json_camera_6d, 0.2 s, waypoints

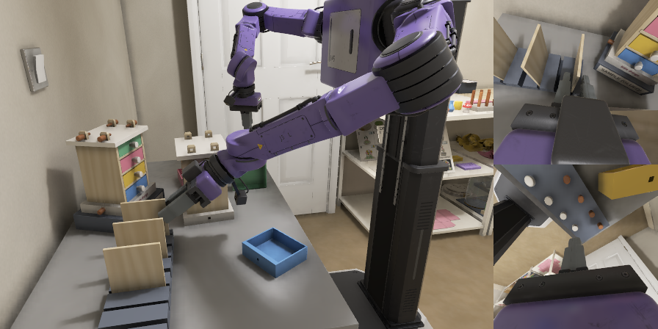R 4 -118 1161, 9 86 51, -94 -10 34, 0. L -164 96 718, -79 61 9, -17 -35 92, 22. Base. Camera 428, -3 -93 -36
{"right": {"position": [0.004, -0.118, 1.161], "rotation": [-0.341, 0.505, -0.793, -0.936, -0.102, 0.337], "gripper": 0.000}, "left": {"position": [-0.164, 0.096, 0.718], "rotation": [-0.592, -0.712, -0.379, -0.165, -0.353, 0.921], "gripper": 0.022}, "base": [0.000, 0.000, 0.000]}

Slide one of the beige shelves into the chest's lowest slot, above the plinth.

{"right": {"position": [0.004, -0.118, 1.161], "rotation": [-0.341, 0.505, -0.793, -0.936, -0.102, 0.337], "gripper": 0.000}, "left": {"position": [-0.168, 0.100, 0.719], "rotation": [-0.592, -0.712, -0.379, -0.165, -0.353, 0.921], "gripper": 0.022}, "base": [0.000, 0.000, 0.000]}
